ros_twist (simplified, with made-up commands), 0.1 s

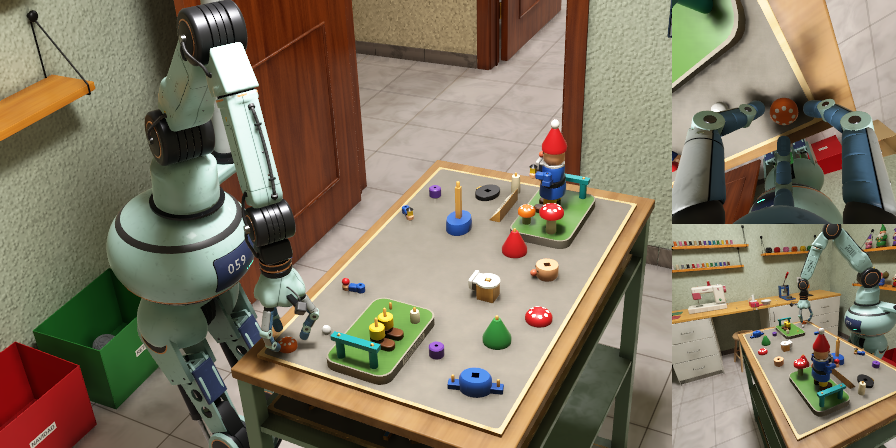R 350 -204 41, 0 0 -100, -87 -50 0, 51, tips 0 -33 147, 29 17 147, -29 16 147. Base. Camera 1229 -1314 1126, -47 71 -52, 86 51 -9

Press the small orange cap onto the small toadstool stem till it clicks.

twist: {linear: {x: 0.003, y: 0.003, z: -0.048}, angular: {x: 0.00, y: 0.00, z: 0.04}}
gripper: {position: 0.051}
thumb: {thumb_x: 0.000, thumb_y: 0.000, thumb_z: 0.000}
index: {index_x: 0.000, index_y: 0.000, index_z: 0.000}
middle: {middle_x: 0.000, middle_y: 0.000, middle_z: 0.000}
cmd_vel: {linear: {x: 0.000, y: 0.000}, angular: {z: 0.00}}
